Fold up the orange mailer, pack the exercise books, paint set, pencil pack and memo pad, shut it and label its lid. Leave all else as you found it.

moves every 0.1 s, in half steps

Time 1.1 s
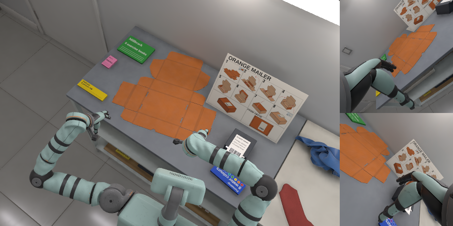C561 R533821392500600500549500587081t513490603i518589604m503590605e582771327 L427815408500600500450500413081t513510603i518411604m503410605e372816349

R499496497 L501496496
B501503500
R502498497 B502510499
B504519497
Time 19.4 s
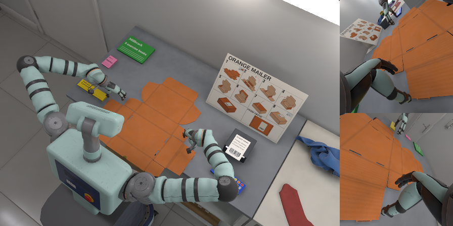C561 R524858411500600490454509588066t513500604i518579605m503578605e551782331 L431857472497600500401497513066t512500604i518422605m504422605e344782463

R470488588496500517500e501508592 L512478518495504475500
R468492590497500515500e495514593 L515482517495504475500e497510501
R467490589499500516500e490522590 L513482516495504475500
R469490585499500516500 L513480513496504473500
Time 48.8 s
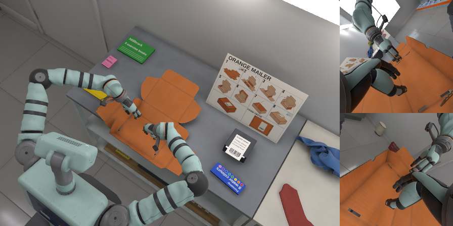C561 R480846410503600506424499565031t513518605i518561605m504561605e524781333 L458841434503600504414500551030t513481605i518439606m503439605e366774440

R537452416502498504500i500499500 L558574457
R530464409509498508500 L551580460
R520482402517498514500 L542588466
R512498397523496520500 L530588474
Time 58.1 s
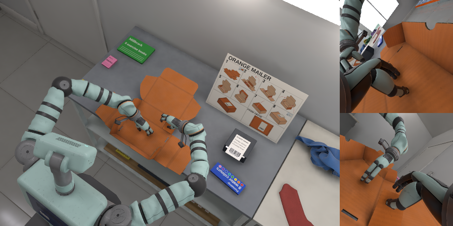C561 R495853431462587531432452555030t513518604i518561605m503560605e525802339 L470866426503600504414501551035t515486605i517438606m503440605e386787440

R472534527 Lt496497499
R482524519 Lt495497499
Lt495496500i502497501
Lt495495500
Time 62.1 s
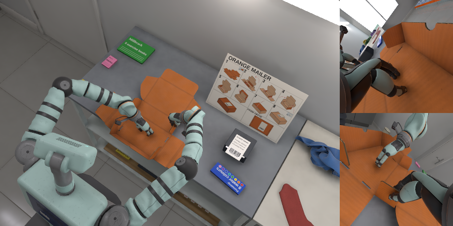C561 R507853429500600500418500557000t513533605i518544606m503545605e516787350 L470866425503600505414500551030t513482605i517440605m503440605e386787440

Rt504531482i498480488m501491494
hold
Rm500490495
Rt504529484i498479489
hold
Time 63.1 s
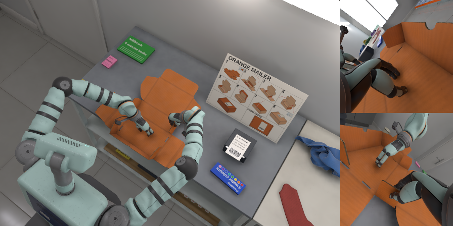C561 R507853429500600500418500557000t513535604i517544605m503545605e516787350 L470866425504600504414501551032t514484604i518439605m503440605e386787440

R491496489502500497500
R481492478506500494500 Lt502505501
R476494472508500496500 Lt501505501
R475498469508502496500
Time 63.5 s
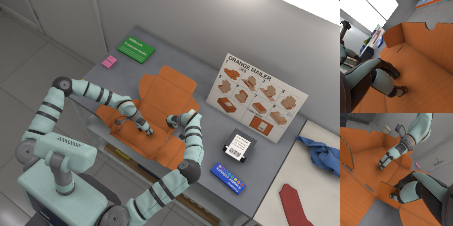C561 R504852425503600505418500557000t512535604i517544605m503544604e519783344 L470866425504600504414501551031t514483604i518439606m503440605e386787440

R473502472503512502500e509476472 Lt501505501
R473506479496522509500e504484483 Lt500504501
R474508485493528514500
R477508492490530518500
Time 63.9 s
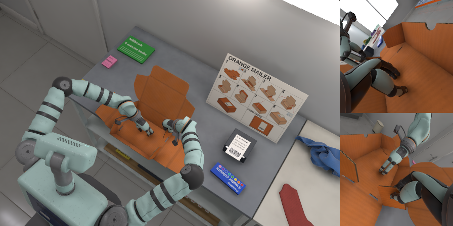C561 R499853421499600505427496568000t511535604i517544605m503545604e520779339 L470866425503600504414501551031t514483605i518439606m503440605e386787440

R479510495491530520500
R482510498491530520500 Lt500503501
R484510499493530522500
R484510502494528523500 Lt499503500i500499499
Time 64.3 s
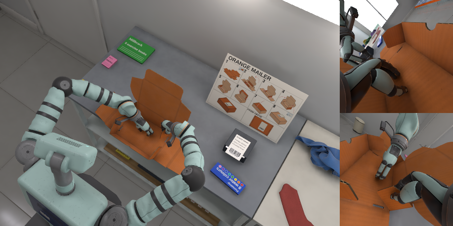C561 R495854420486599502446491584000t510535604i517544606m503545604e521779337 L470866425503600504414500551031t514483605i518439606m503440605e386787440

R484514502493528524500t508529484i499478488
R484518502493528522500 Lt499503500
R486526500494522516500
R487534498498514511500 Li500501501
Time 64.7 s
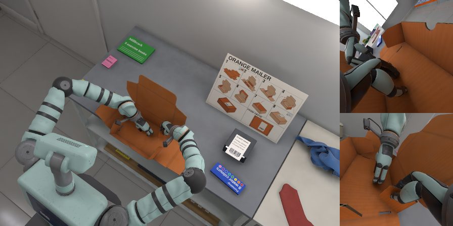C561 R493857420472596502465488593000t511536604i517545606m503545604e522781336 L470866425502600505414499551031t513483604i517438605m503440605e386787440

R491530499498508506500 Lt499502501
hold
hold
hold
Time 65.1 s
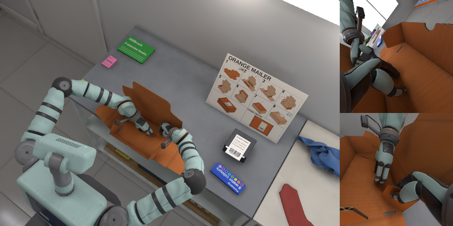C561 R492859420471596504468486594000t513536604i517545606m503545604e523783336 L470866425503600505414500551031t513482605i517439605m503440605e386787440

L488478511499498502500i501501500
L477438520t499502500i501502500
L467414528498498499500t500500499i501501500
L454416532t500498499
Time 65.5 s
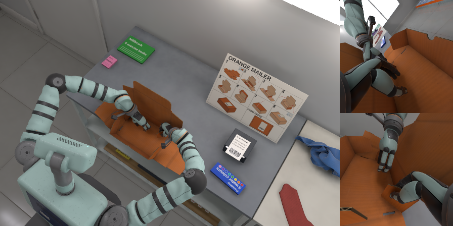C561 R492859420470595504468486594000t513536604i517545606m503544604e523782336 L465855429503600504413500549032t512484605i518440605m503440605e379781440

L445422538500500500500i500499500
R500514500496500502500 L439430544500500500500
R500514500497500505500 L432440543494498494500
R500516500494498508500 L425454543490496486500
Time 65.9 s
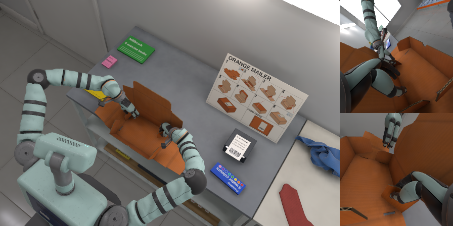C561 R492859420469595504468486594000t513536604i517545606m503544604e523783336 L452840438506600503413503549031t512483604i518439605m503440605e362775440

R500516500493498510500 L424474538487496479500
R500516500493500510500 L426488535485494473500
R500516500494500513500 L427494533483494472500
R500518500494500513500 L427494533483494472500
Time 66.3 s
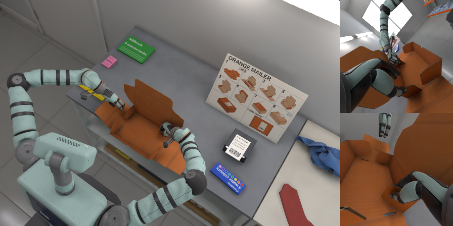C561 R492859420464593501468486594000t513536604i517545606m503544604e524786336 L436836445525597494414525543031t512482604i518439605m503440605e339783439

L428496531483494472500
L428498531483494472500
L428498531481492471500
L429498530482492469500
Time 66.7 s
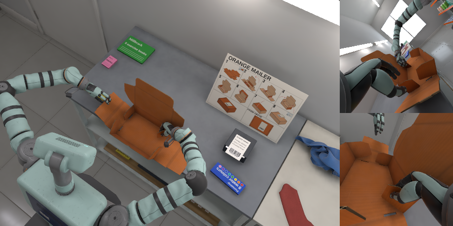C561 R492859420462593501468486594000t513536604i517545606m503544604e524786336 L420835452547587484420549534031t512482604i518439605m503440605e322789433

L434500526484494470500
L441506523486492471500
L457516514487490469500
L471526504490488469500
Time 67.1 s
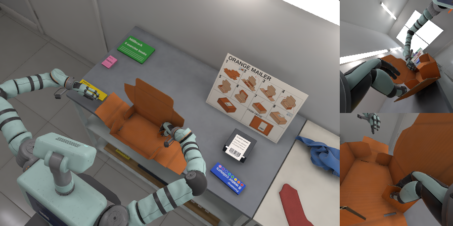C561 R492859420462593501468486594000t513536604i517545606m503544604e524786336 L408836456567571479433570523031t512482604i518439605m503440605e315793429

L477534499491486470500
L482536495493486471500
L484538494493484471500
L484542494493484471500
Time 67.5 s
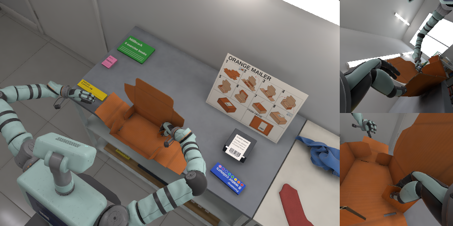C561 R492859420462592501468486594000t513536604i517545606m503544604e524787336 L403843456584552484449585511031t512482604i518439605m503440605e313798428

L482554498495486475500e509544511
L487564498496490481500
L508548488498494489500
L529526479
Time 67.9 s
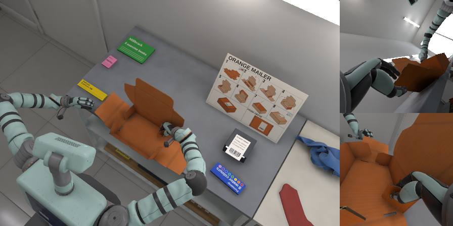C561 R492859420462592501468486594000t513536604i517545606m503544604e524786336 L401855455592538489462592504031t512482604i518439605m503440605e315808430

L538516475
L536514476
L522508486
hold
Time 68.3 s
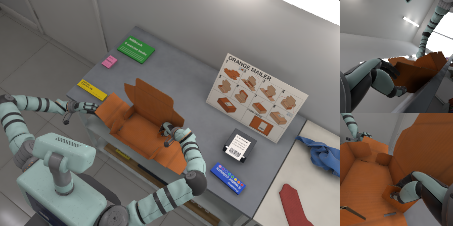C561 R492859420462592501468486594000t513536604i517545606m503544604e524786336 L408858450592538490462592504031t512482604i518439605m503440605e317812431

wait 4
L502500501
hold
hold
hold
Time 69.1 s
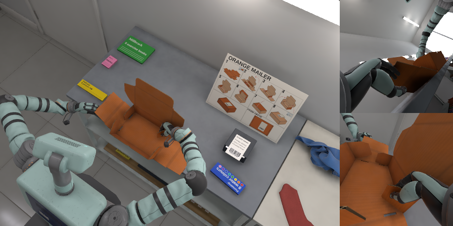C561 R492859420462592501468486594000t513536604i517545606m503544604e524786336 L408858450592538490462592504031t512482604i518439605m503440605e317812432

L499496497488506504500t500506500i500494500m500494500
L500494493477510506500t500511500i500489500m500488500
L503494492475510505500t500516500i500484500m500483500
L504494491474510507500t500515500i500485500m500485500
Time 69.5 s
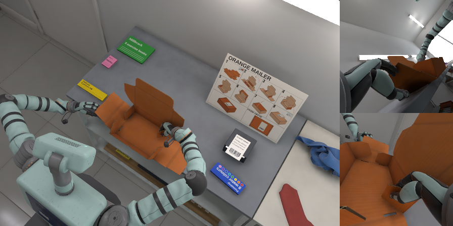C561 R492859420462592501468486594000t513536604i517545606m503544604e524786336 L408857448589539477458591492056t512494604i518426606m503426605e317811432

L506490484474506507500m500490500
L512484479475498505500
L514482476474496507500
L515482474474496507500
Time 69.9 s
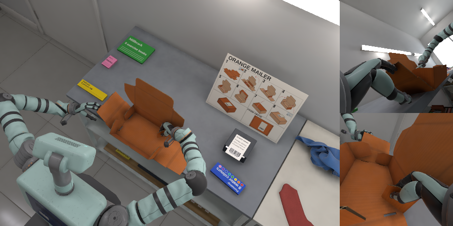C561 R492859420462592501468486594000t513536604i517545606m503544604e524786336 L410854443587538470454585474070t512502604i518419606m503419605e316808431

L515484474475496505500
L516484477475496505500
L517486475476498503500
L519490472477498502500
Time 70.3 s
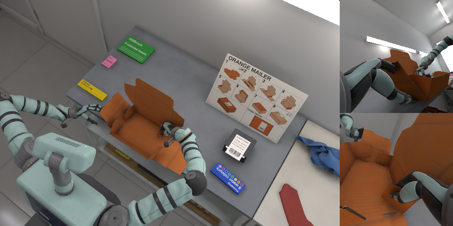C561 R492859420462592501468486594000t513536604i517545606m503544604e524786336 L414851437587534465453577457070t512502604i518419606m503419605e315806430

L522492471478498500500
L522492471480500501500e512502508
L521492473479500503500
L521492473478498500500
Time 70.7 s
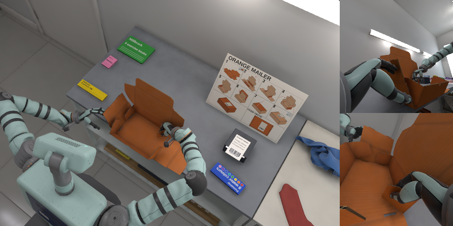C561 R492859420462592501468486594000t513536604i517545606m503544604e524787336 L418849431587529461453568444071t512502604i518419605m503419605e316806431

L522494474481496497500i499500500
L523498477484494492500
L523498480485494490500
L525498481487492491500
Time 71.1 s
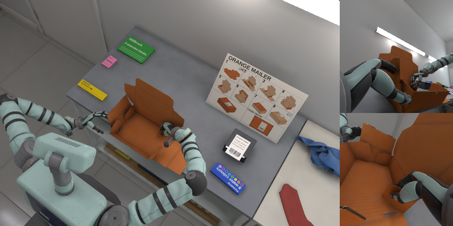C561 R492859420462592501468486594000t513536604i517545606m503544604e524787336 L423849426591518462460563434071t512502604i517419605m503419605e318811433

L524500482490490491500
L521502483494488491500i501500499
L522502486495486489500
L522502488494486491500i501501500
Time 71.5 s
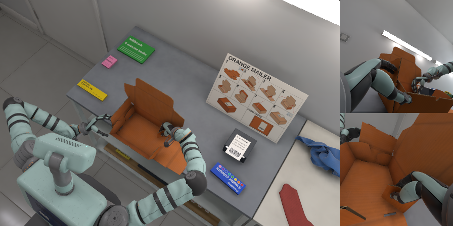C561 R492859420462593501468486594000t513536604i517545606m503544604e524786336 L428849423595509470471562427071t512502604i518418605m503419605e322820434

L521500497498492496500
L520498509502498501500
L520500516
L520500516502502504500
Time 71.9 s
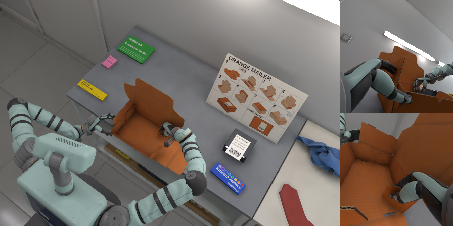C561 R492859420462593501468486594000t513536604i517545606m503544604e524787336 L432849425596509472473562427071t513502604i518419605m503419605e325823435

L520500516504502505500
L520500516506502506500
L518500510508508513500
L517500504511512519500
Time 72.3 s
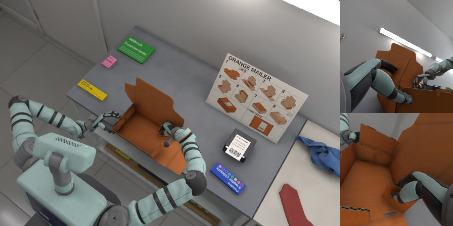C561 R492859420462592501469486594000t513536604i517545606m503544604e524787336 L436850427593517469465564431072t513503604i518419605m503418605e327821436

L516500501514514522500
L514502497514516522500
L509502497509510516500
Lm500502501
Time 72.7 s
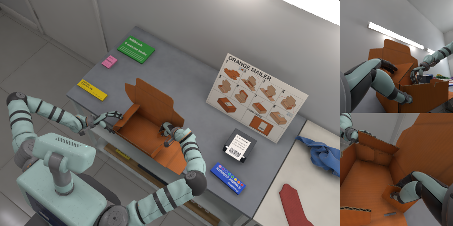C561 R492859420462592501469486594000t513536604i517545606m503544604e524787336 L437850427588531464453564439072t514503604i518419605m503417605e327815437

Lm500503501
Lt498499501
L506500499502502501500m500504501
L506502499506504499500
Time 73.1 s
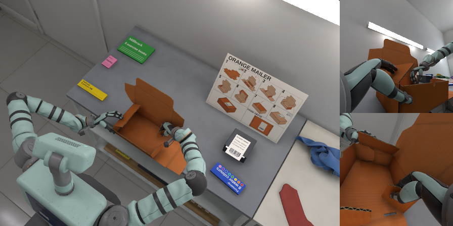C561 R492859420462592501469486594000t513536604i517545606m503544604e524787336 L437850427588531464453565440072t513503605i518419605m503418605e327815437

L507504500508504496500e513504506
L509506501509504494500t499498500i500503500m500502500
L509508501511506498500t500493501i499506501m500503500
L509508501512506508500t499488501i499508501m500504500
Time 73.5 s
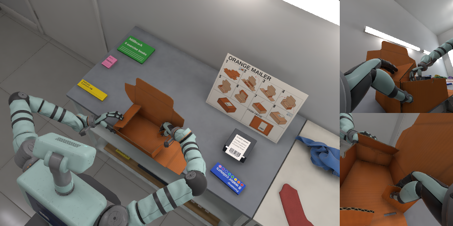C561 R492859420462592501469486594000t513536604i517545606m503544604e524787336 L438851428588531464453571447068t515501605i518423606m504418605e329816438

L510510499511504519500t498495501i500503501m500502501
L511510498510504524500
L509510497510506524500i500499500
L509512497510506524500m499503500
